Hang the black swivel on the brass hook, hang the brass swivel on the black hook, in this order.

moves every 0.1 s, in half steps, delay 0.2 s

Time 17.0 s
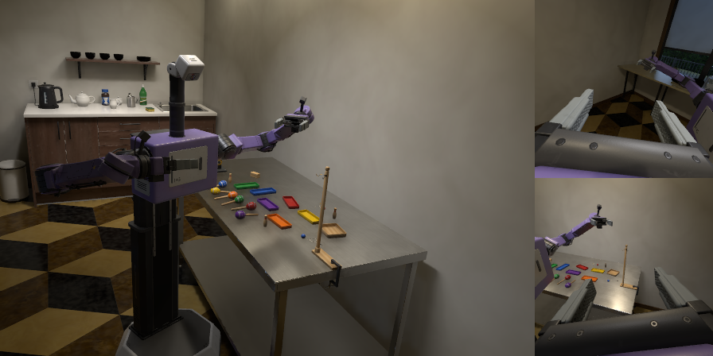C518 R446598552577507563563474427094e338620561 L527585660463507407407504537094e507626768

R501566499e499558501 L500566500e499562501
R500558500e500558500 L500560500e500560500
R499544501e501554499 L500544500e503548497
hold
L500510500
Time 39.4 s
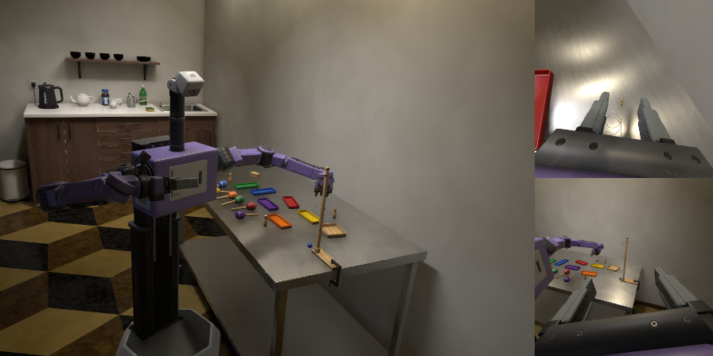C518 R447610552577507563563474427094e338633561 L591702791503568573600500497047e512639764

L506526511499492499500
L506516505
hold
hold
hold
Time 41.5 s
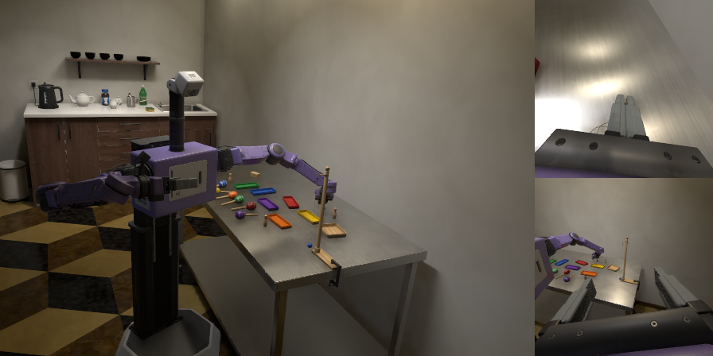C518 R446610551577507563563474427094e338633561 L591713795496568573600500505004e519637755

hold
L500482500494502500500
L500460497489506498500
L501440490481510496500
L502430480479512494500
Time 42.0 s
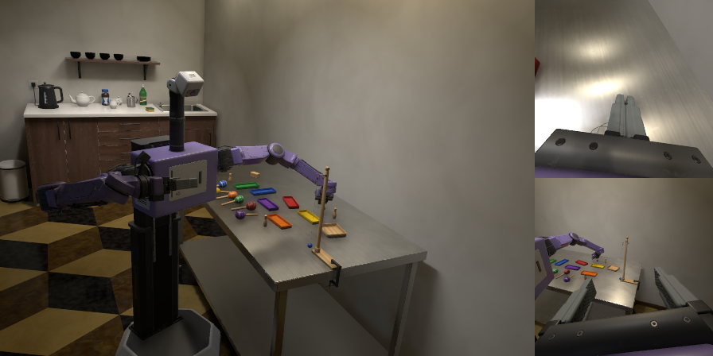C518 R447610551577507563563474427094e338633561 L591712795497569572600500504004e517636758

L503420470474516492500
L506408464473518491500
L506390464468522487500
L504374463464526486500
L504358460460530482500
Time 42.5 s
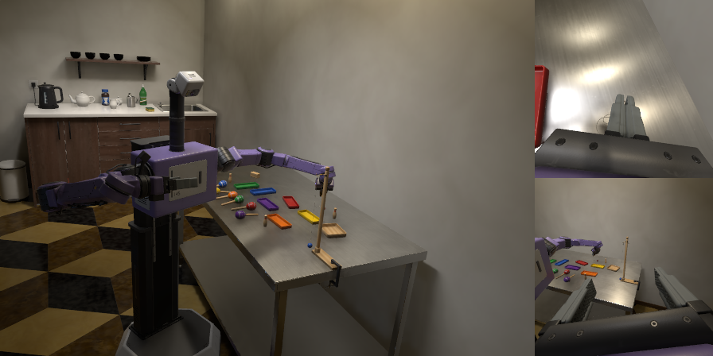C518 R447610552577507563563474427094e338633561 L592697790507580559600496494004e504648770

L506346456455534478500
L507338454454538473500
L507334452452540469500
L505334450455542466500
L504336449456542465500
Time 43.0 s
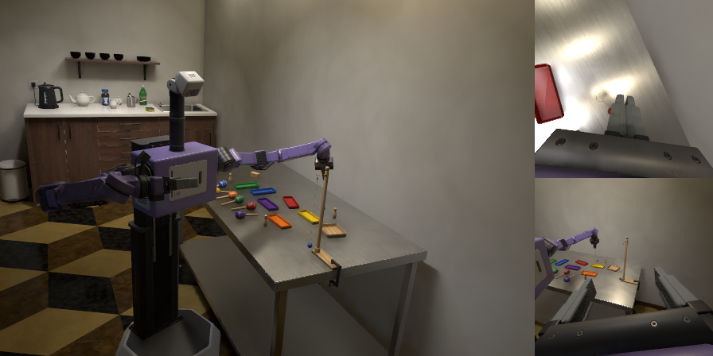C518 R447610552577507563563474427094e338633561 L593668781529591529594477476004e500650773

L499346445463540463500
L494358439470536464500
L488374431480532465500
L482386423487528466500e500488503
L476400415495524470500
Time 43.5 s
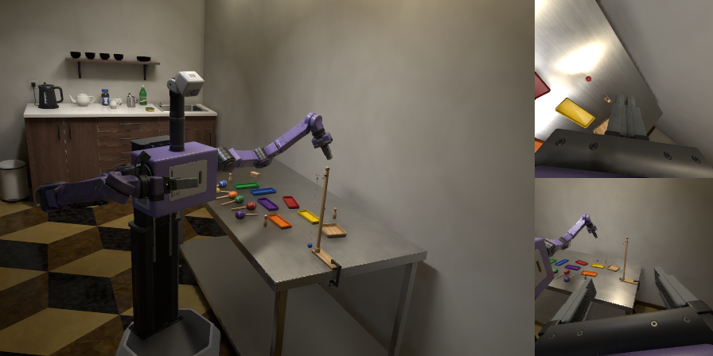C518 R447610552577507563563474427094e338633561 L593637771554584494577448462004e502647772

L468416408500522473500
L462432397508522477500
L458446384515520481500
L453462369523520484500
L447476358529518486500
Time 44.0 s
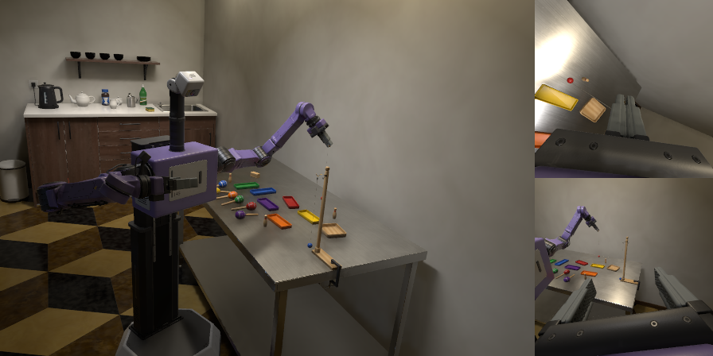C518 R447610552577507563563474427094e338633561 L587618750568572483557435450004e502647772

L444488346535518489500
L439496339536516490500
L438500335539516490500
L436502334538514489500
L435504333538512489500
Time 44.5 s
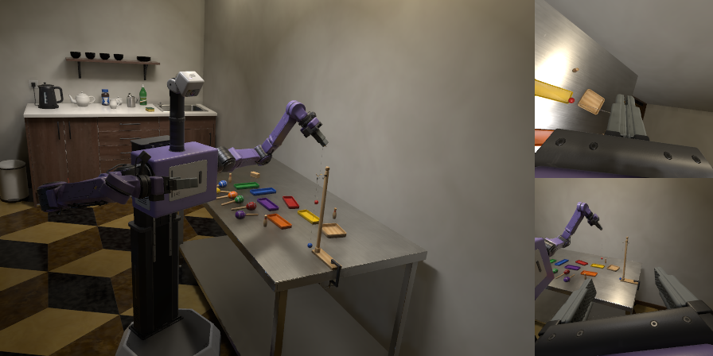C518 R447610552577507563563474427094e338633561 L576614724572568490545442432004e505641770

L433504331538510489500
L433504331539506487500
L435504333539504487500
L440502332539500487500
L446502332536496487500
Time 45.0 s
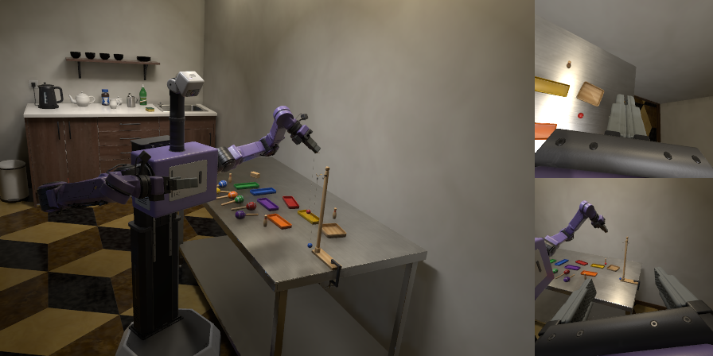C518 R447610552577507563563474427094e338633561 L563615690578563503536460416004e514621758

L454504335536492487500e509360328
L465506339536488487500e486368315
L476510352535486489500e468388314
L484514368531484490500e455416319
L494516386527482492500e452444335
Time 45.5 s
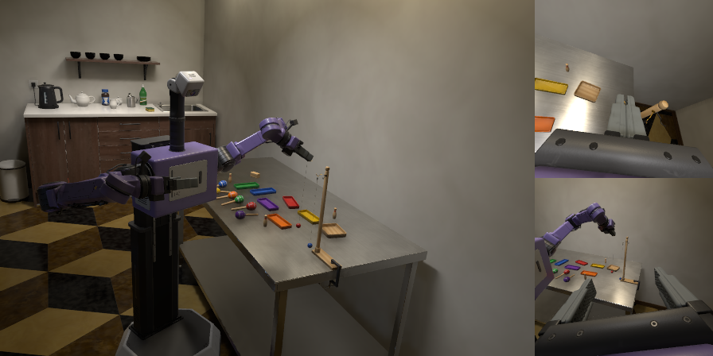C518 R447610552577507563563474427094e338633561 L553615658582553522538480409004e515594724

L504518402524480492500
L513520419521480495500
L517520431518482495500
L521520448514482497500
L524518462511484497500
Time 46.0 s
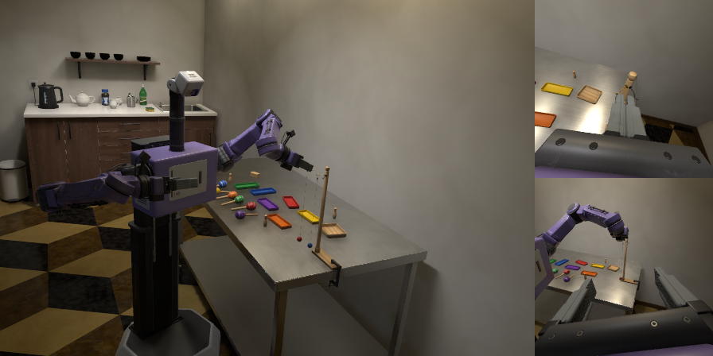C518 R446610551577507563563474427094e338633561 L552619636580543543549495413004e506587694

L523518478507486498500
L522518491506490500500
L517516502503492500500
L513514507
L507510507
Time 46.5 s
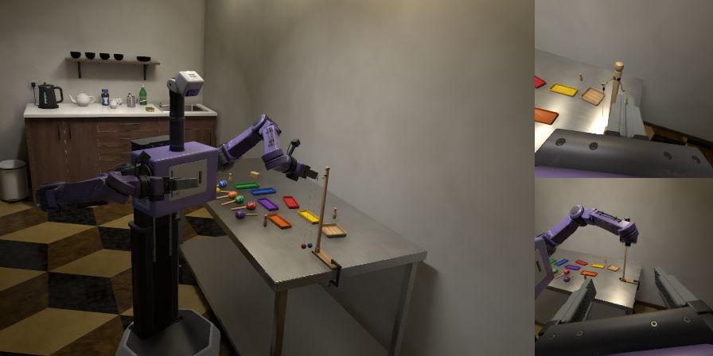C518 R447610551577507563563474427094e338633561 L556623630575538553558500418004e504591683

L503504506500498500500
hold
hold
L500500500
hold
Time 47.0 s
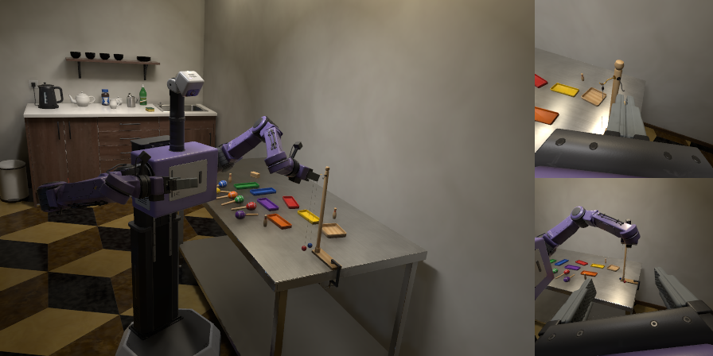C518 R447610551577507563563474427094e338633561 L557624631574538555559500419004e505591683

hold
hold
hold
hold
hold
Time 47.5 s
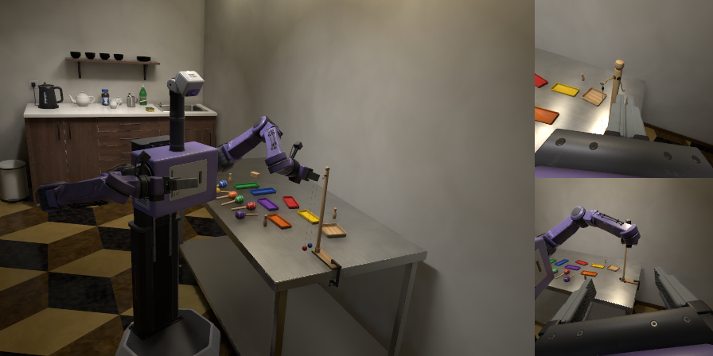C518 R447610551577507563563474427094e338633561 L557625631574538555559500420004e505592683

hold
hold
hold
hold
hold
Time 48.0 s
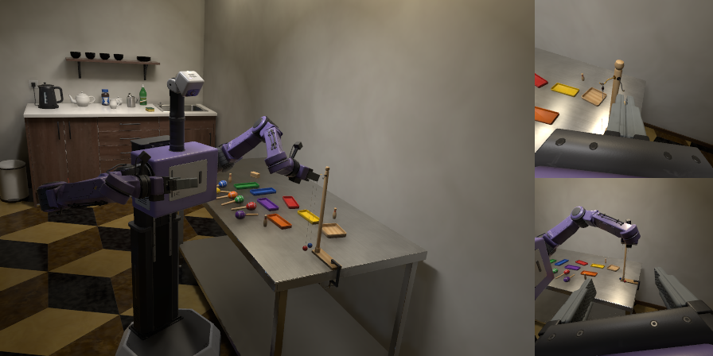C518 R447610552577507563563474427094e338633561 L557625631574538555559500420004e505592683

hold
hold
hold
hold
hold
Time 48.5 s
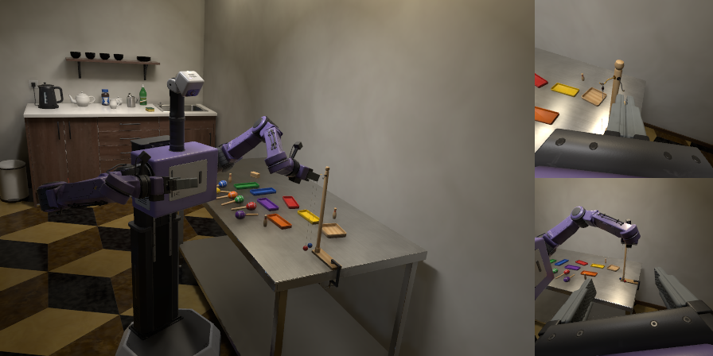C518 R447610552577507563563474427094e338633561 L557625631574538555559500420004e505592683

hold
hold
hold
L512494508
L525490515
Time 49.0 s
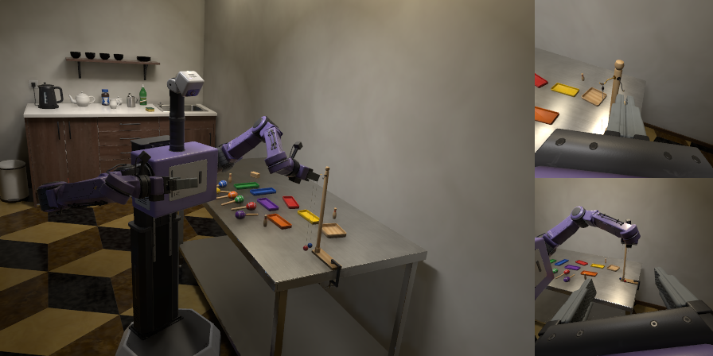C518 R447610552577507563563474427094e338633561 L557625631574538555559500420004e505592683

L530488520
L529492519
L519498515
L512504511
L506508508
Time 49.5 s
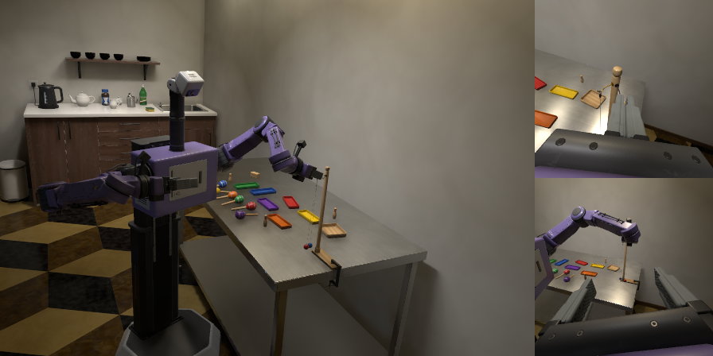C518 R447610552577507563563474427094e338633561 L562623633574538555559500420004e506592686

L504508507
L504510507
L505510510
hold
L502504504
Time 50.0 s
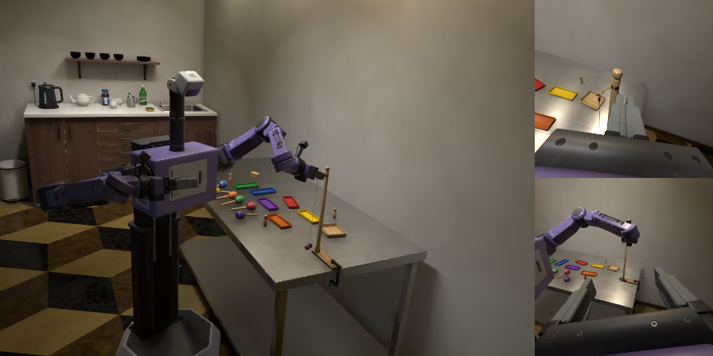C518 R447610551577507563563474427094e338633561 L563625635574538555559500420004e508592687

hold
hold
hold
hold
hold
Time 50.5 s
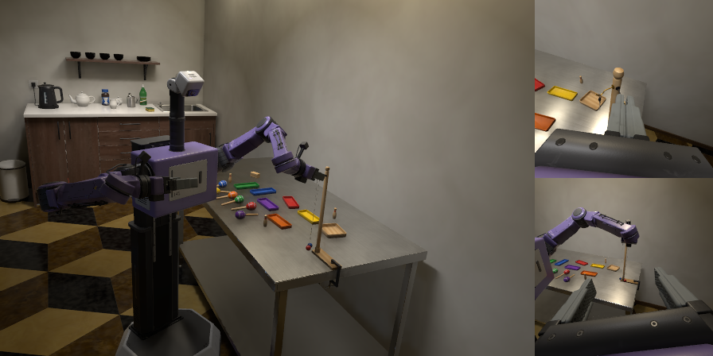C518 R447610551577507563563474427094e338633561 L563625636574538555559500420004e508592687

hold
hold
hold
hold
hold
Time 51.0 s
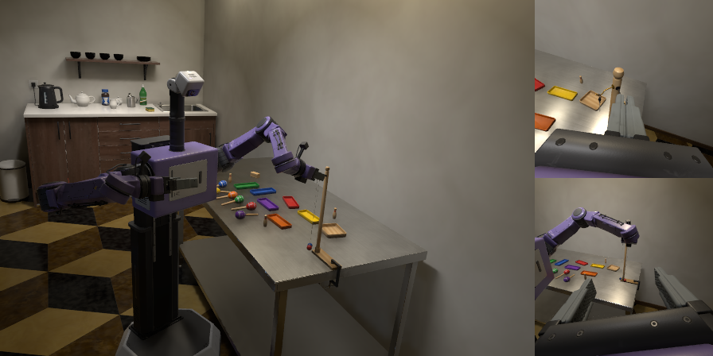C518 R447610552577507563563474427094e338633561 L563625636574538555559500420004e508592687

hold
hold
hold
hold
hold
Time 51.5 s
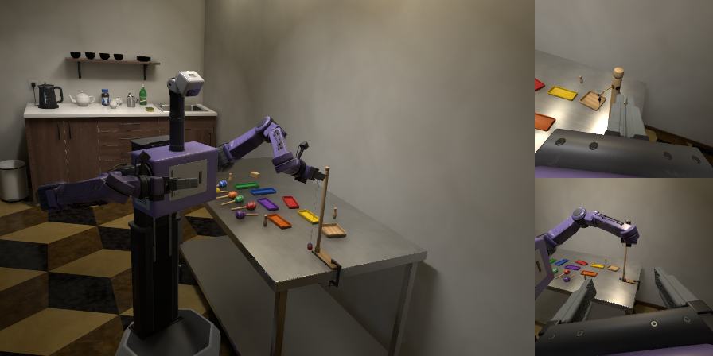C518 R447610552577507563563474427094e338633561 L563625636574538555559500420004e508592687

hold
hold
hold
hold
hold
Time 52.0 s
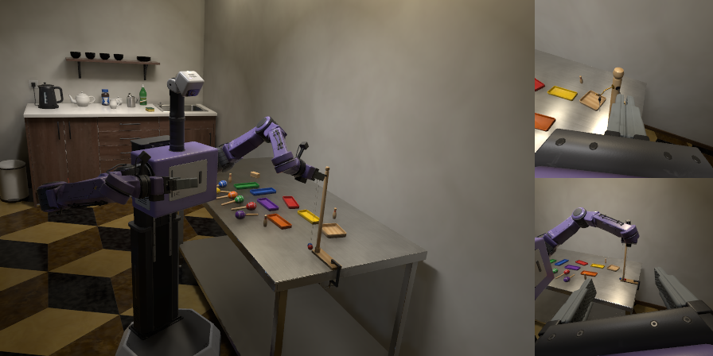C518 R447610552577507563563474427094e338633561 L563625636574538555559500420004e508592687

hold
L500500500500500500516
hold
hold
hold
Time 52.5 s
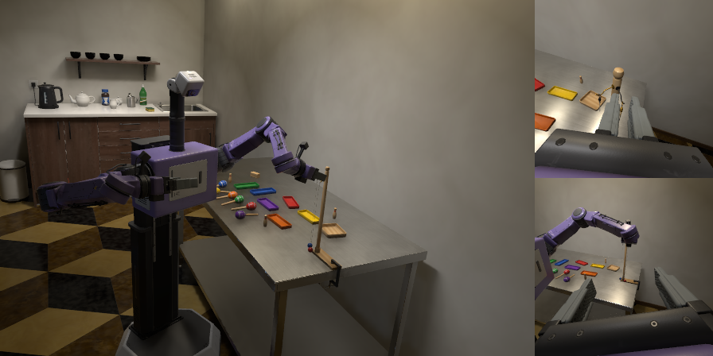C518 R447610552577507563563474427094e338633561 L563625636574538555559500420020e508592687

hold
L496498499
L490492493500500500504
L477482481499502501500
L465470467497506503516
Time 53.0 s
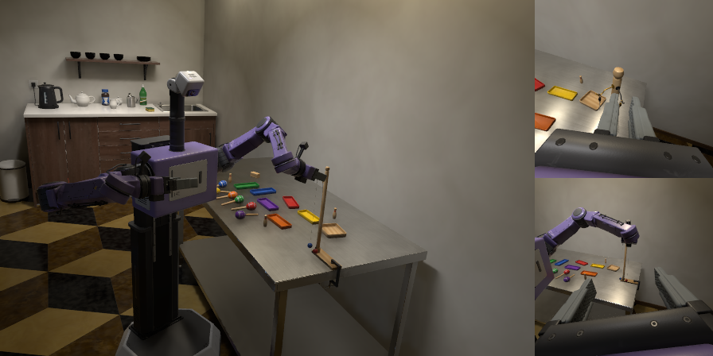C518 R447610552577507563563474427094e338633561 L563625635574538555559500420021e508592687

L453458451496512507500
L443448438495518512514
L441444431493524513500
L444444431492526512505
L457454444493524510500
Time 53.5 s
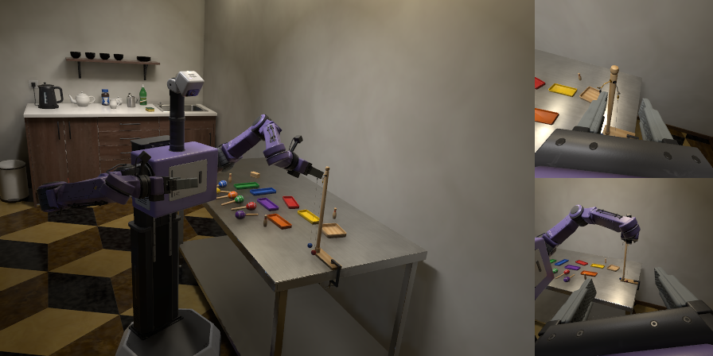C518 R446610551577507563563474427094e338633561 L553616624577544546551501414057e502589683

L469468460496518507500
L484482477496512504500
L492490488
hold
hold
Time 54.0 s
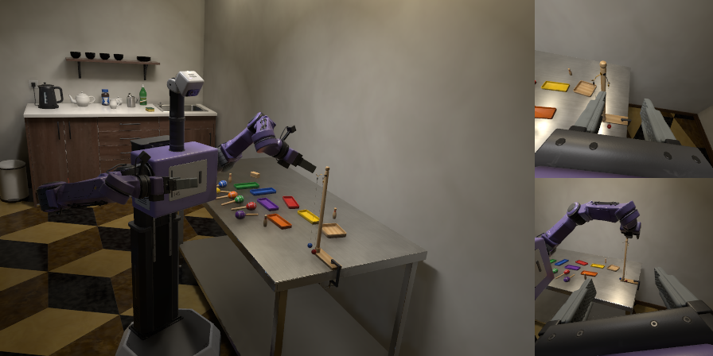C518 R446610551577507563563474427094e338633561 L547610618579549536542500409056e499588682

hold
hold
hold
hold
hold
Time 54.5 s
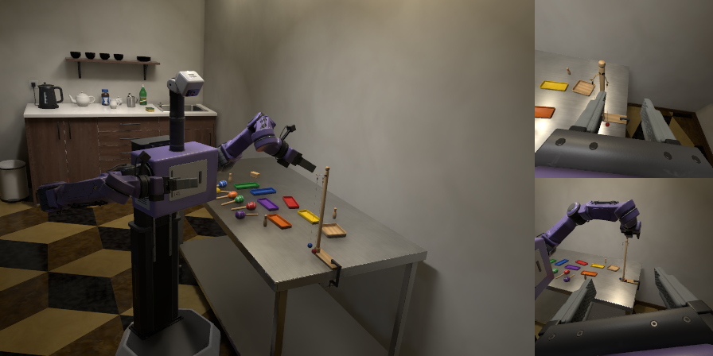C518 R446610551577507563563474427094e338633561 L547610618580549536541500409056e499588682

hold
hold
hold
hold
hold
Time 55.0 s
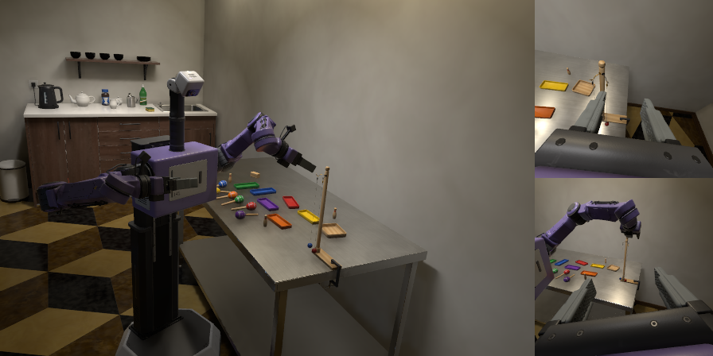C518 R447610551577507563563474427094e338633561 L547610618579549536541500409056e499588682

hold
hold
hold
hold
hold
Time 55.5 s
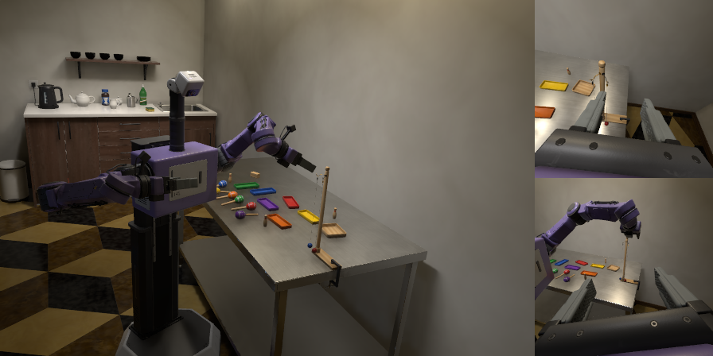C518 R447610551577507563563474427094e338633561 L547610618579549536541500409056e499588682

hold
hold
hold
hold
hold
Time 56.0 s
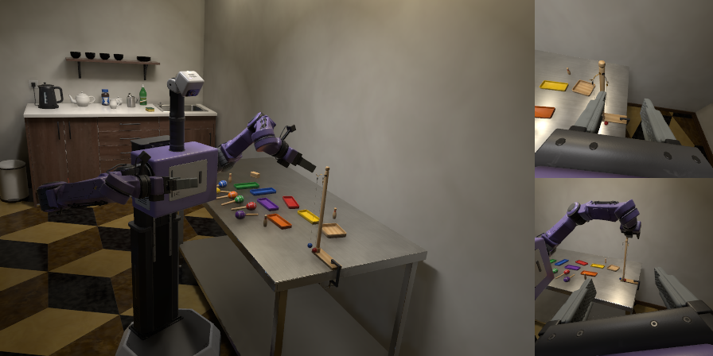C518 R447610551577507563563474427094e338633561 L547610618579549536541500409056e499588682

hold
hold
hold
hold
hold
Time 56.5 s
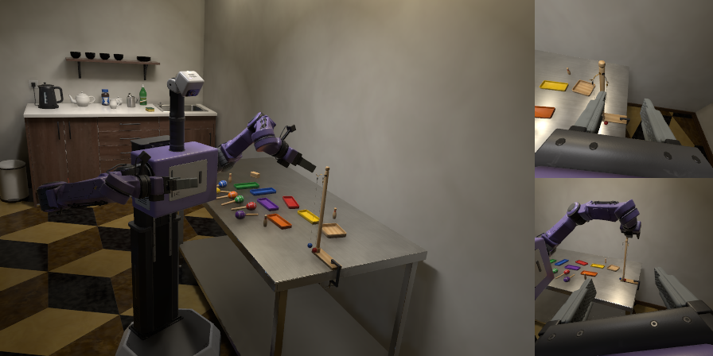C518 R447610551577507563563474427094e338633561 L547610618579549536541500409056e499588682

hold
hold
hold
hold
hold
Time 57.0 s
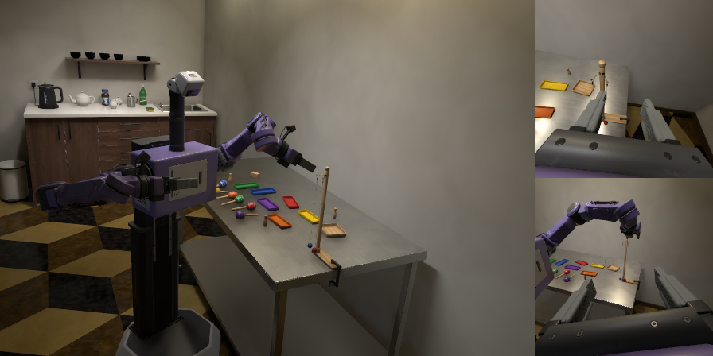C518 R447610551577507563563474427094e338633561 L547610618579549536541500409056e499588682

hold
hold
hold
hold
hold
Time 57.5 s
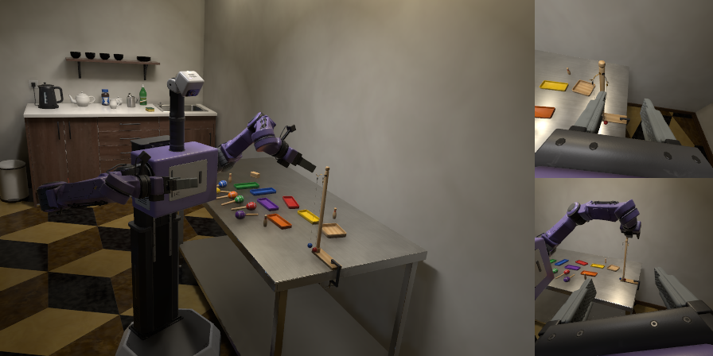C518 R447610551577507563563474427094e338633561 L547610618579549536541500409056e499588682

hold
hold
hold
hold
hold
